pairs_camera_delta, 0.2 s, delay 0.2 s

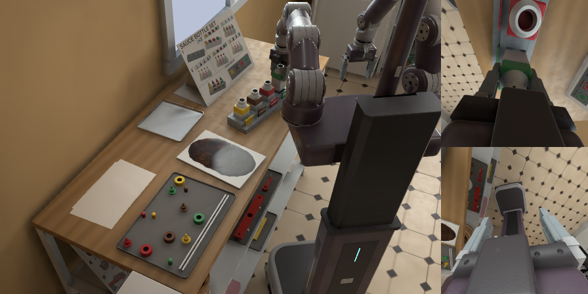R 512 -274 1624, 0 73 68, 99 -8 9, 94. L 260 -317 1879, -1 73 68, -74 -46 48, 53. Base. Camera 1165, 0 -73 -68

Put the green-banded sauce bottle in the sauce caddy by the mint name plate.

R: position x=+0 y=+0 z=+0 rotation rx=+0.1 ry=+0.0 rz=+0.0 | L: position x=+0 y=+7 z=+6 grip=-10 | base forward=+0 left=+0 turn_left=+0.0
